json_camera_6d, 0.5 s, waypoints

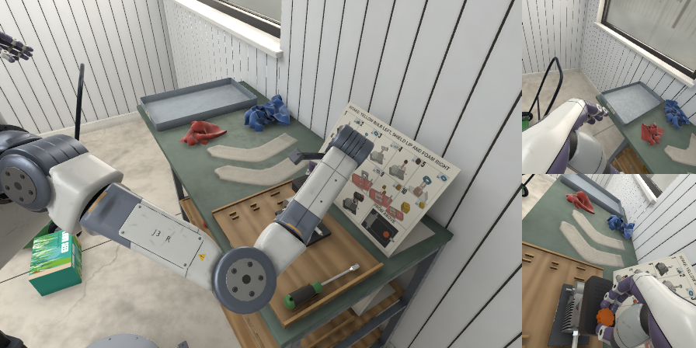R 146 37 813, 0 78 62, -12 -62 78, 20, tips 15 28 124, 23 63 125, 6 64 125, -9 40 59, -21 40 53. L -705 -350 910, 77 45 46, 19 53 -82, 96, tips 15 12 123, 21 -106 124, 4 -106 125, -13 -107 122, -28 -104 102. Camera 739, 0 -78 -63
{"right": {"position": [0.146, 0.037, 0.813], "rotation": [-0.993, 0.074, -0.091, -0.117, -0.619, 0.777], "gripper": 0.020, "thumb": [0.015, 0.028, 0.124], "index": [0.023, 0.063, 0.125], "middle": [0.006, 0.064, 0.125], "ring": [-0.009, 0.040, 0.059], "little": [-0.021, 0.040, 0.053]}, "left": {"position": [-0.705, -0.350, 0.910], "rotation": [0.617, -0.717, -0.326, 0.185, 0.535, -0.825], "gripper": 0.096, "thumb": [0.015, 0.012, 0.123], "index": [0.021, -0.106, 0.124], "middle": [0.004, -0.106, 0.125], "ring": [-0.013, -0.107, 0.122], "little": [-0.028, -0.104, 0.102]}}

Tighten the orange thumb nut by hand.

{"right": {"position": [0.147, 0.037, 0.813], "rotation": [-0.490, -0.552, 0.675, 0.872, -0.308, 0.381], "gripper": 0.005, "thumb": [0.018, 0.045, 0.119], "index": [0.022, 0.054, 0.122], "middle": [0.006, 0.056, 0.122], "ring": [-0.010, 0.041, 0.057], "little": [-0.021, 0.041, 0.051]}, "left": {"position": [-0.704, -0.350, 0.912], "rotation": [0.617, -0.716, -0.325, 0.185, 0.534, -0.825], "gripper": 0.096, "thumb": [0.015, 0.012, 0.123], "index": [0.021, -0.106, 0.124], "middle": [0.004, -0.106, 0.125], "ring": [-0.013, -0.107, 0.122], "little": [-0.028, -0.104, 0.102]}}
